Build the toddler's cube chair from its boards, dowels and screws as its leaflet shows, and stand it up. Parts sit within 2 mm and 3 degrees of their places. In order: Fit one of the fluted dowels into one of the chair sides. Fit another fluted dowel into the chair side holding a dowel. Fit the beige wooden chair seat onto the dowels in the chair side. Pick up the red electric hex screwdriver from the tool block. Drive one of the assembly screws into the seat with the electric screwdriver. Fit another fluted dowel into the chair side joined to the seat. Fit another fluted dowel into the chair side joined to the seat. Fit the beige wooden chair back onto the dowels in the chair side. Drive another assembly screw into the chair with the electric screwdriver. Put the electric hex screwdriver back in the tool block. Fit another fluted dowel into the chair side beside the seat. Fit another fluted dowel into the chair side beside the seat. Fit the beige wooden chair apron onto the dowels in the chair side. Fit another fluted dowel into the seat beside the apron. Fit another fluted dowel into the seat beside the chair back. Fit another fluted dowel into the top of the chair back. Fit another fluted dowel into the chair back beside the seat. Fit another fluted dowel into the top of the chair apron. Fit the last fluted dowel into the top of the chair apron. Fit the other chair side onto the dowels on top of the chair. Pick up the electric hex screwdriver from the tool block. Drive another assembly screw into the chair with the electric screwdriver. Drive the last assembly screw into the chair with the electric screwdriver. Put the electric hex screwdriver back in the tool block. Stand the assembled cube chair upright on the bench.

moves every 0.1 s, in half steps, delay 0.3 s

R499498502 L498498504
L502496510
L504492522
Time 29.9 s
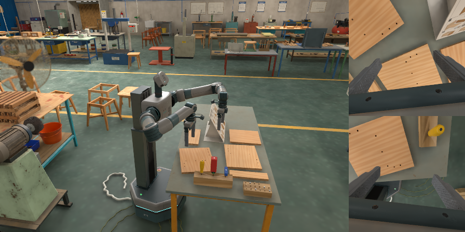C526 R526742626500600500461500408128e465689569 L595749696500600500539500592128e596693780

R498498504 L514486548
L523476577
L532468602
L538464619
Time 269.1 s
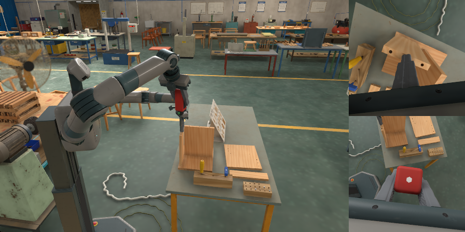C526 R509618514524587544588500452042e427586436 L512735650500600500462500592000e439680693

L496582503
L495586502
L495584502
R507500508 L506506505500500500510
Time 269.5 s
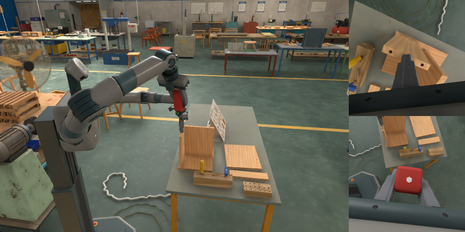C526 R508618513524586544588500452042e427586437 L512736650501600500462501592000e439680693

L506506505500500500505
R510500507
hold
hold
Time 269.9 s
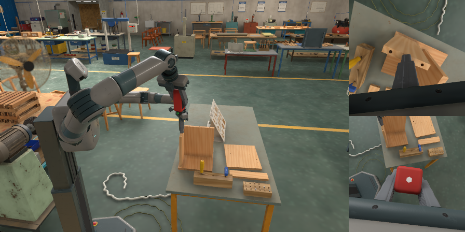C526 R508618513524586544588500452042e428586437 L512737650500600500462500592010e440681692

L489496503
L485482503
L476460512
L465436525
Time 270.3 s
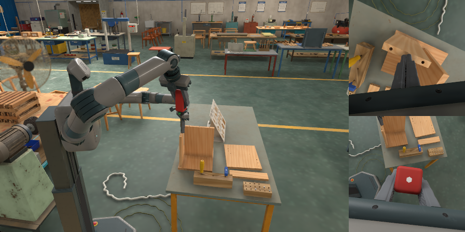C526 R509618513524586544588500452042e427587436 L514737650500600500462500592000e440680693

L449424541e466456548
L436418555e456442558
L429418562e447440563
L427418566e440432564
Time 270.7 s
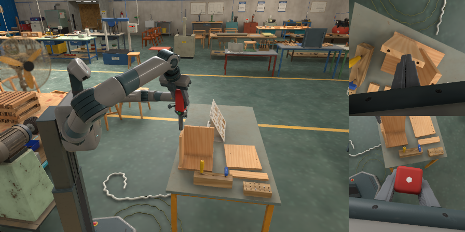C526 R509618514524587544588500452042e427586436 L510730653501600500462500592000e438678696

L429418567e438438558
L431418568e439442552
L429418567e437442548
L429420567e434444545
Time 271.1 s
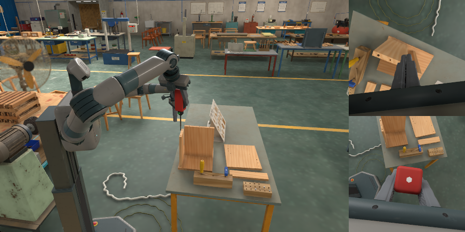C526 R509618514524586544588500452042e427586436 L498717663502600500462501592000e428668707

L434424563e437448539
L439434556e443464531
L454448541
L467462528
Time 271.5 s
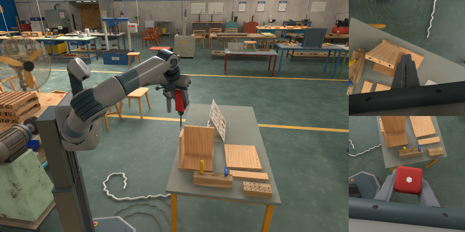C526 R509618514524587544588500452042e427586436 L487703675502600500462501592000e416657717

hold
hold
hold
hold
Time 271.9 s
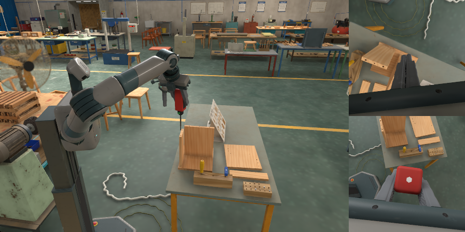C526 R509618514524587544588500452042e427586436 L479694682501600500462501592000e408652721

hold
hold
B504503503
B512509508
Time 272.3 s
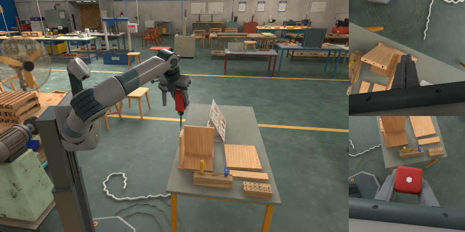C526 R509618514524587544588500452042e427586436 L479694682501600500462501592000e407652722

B522516513
B531522518
B538527522
L502504510 B544532526
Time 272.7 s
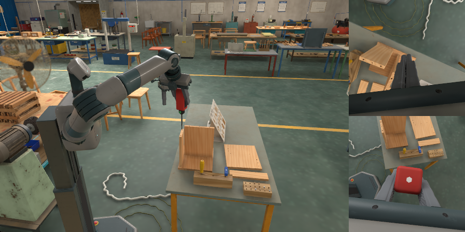C526 R511618517524586545588500453042e430586439 L479693686501600500460500592000e407652724

B548535529
B551538532
B552539532
B551539532
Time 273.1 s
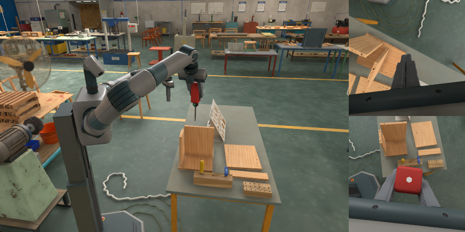C526 R531619544520587546591500459042e452586457 L487694709500600500454500589000e411652739

B549537531
B547534529
B542530526
B536526522
